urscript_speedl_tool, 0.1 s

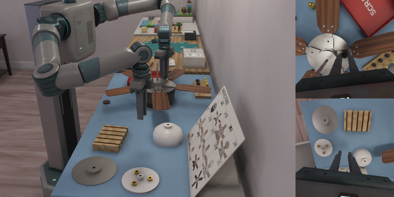R -31 573 1057, 0 100 0, 31 0 95, 28. L 90 632 1635, 1 100 0, 63 0 77, 23. Base. Camera 771, -1 43 90, 100 1 0

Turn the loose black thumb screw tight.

speedl(in_tool([0.000, 0.000, 0.000, 0.00, 0.00, 0.00]), a=5) # right
rq_move(199) # right
speedl(in_tool([0.004, 0.004, 0.000, 0.01, 0.00, 2.14]), a=5) # left
rq_move(254) # left
set_base([0.000, 0.000, 0.00])
